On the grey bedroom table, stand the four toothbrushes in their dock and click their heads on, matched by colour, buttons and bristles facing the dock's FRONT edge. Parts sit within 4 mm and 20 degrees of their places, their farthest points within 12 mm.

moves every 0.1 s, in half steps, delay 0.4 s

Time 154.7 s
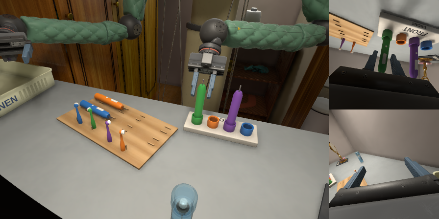C535 R398550367538513408407500462110e458560513 L530577381480568430596499472037e660544460

L449502518534482515500e419538513
L449502518532482515500
L450504515531484514500
L449504513531484514500
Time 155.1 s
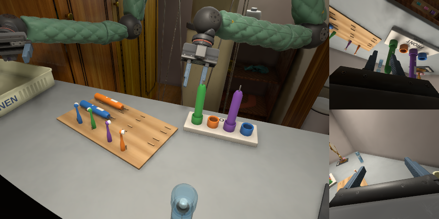C535 R398550367538513408407500462110e458560512 L523576389480580443598513484037e649551466

L449504512534482515500
L447504512534482515500
L448504510531484514500
L448504510532484515500e419516508
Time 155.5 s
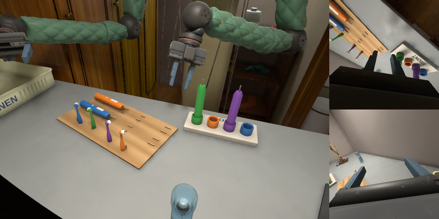C535 R398550367538513408407500462110e458560513 L512577392478589460597525501037e633558470

L448504510532484515500e423514507
L450502509532484515500
L448504510532482515500
L450504509531482514500
